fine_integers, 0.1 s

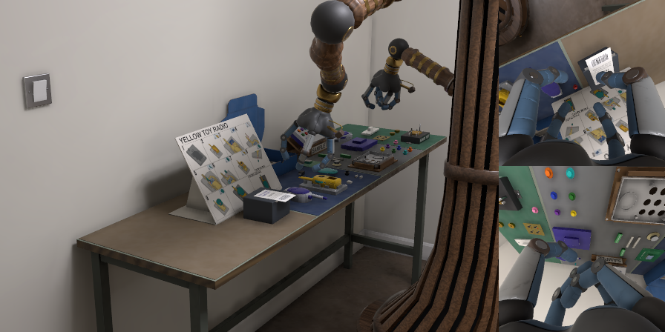R 454 -400 199, 34 -15 -93, 66 74 13, 30, tips 0 -25 163, -26 0 110, 0 25 163, 16 0 140. L 362 399 178, 30 17 -94, -42 91 3, 80, tips 0 50 179, 50 0 179, 0 -50 179, -50 0 179. Base. Camera -689 2228 783, 54 -79 -28, -83 -56 -1
45441,-40038,19875,10166,25674,-176,2972,0,-2457,16303,-2630,19,10969,-28,2475,16272,1625,5,13964,36156,39862,17809,-5953,27347,1544,7980,0,4974,17887,4958,38,17892,-9,-4965,17898,-4969,-20,17887,0,0,0

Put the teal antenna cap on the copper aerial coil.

49101,-40286,19678,12597,24472,433,2997,0,-2461,16303,-2542,23,11298,-27,2524,16313,2522,6,12394,36163,39836,17809,-5954,27352,1536,7946,0,4902,17878,4931,55,17885,-11,-4936,17890,-4978,-14,17881,0,3,-1
